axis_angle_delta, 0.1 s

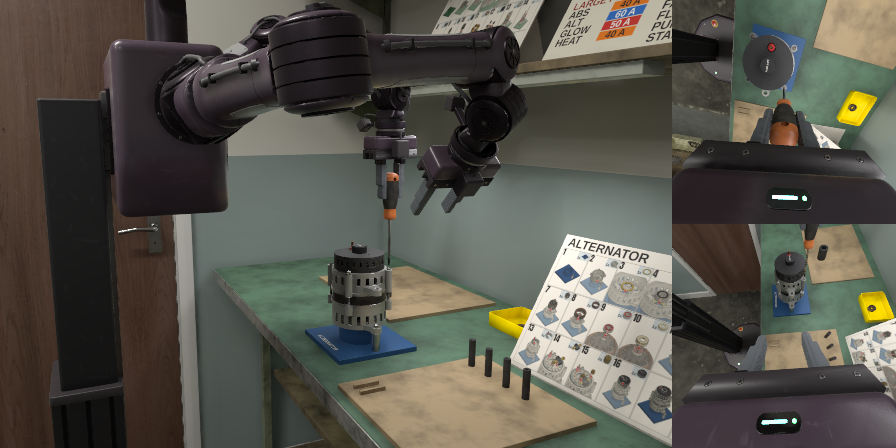R 427 -276 365, 1 71 -71, 100 -1 0, 50. L 510 15 351, 1 0 -100, 99 15 1, 31. Base. Camera -93 -1052 494, 40 90 -17, 91 -41 0

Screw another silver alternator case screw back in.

right position: 0.0 0.0 0.0
left position: 0.0 0.0 0.0; rotation: 0.00 0.00 1.00 25.0; gripper: 2.3
base: 0.0 0.0 0.0
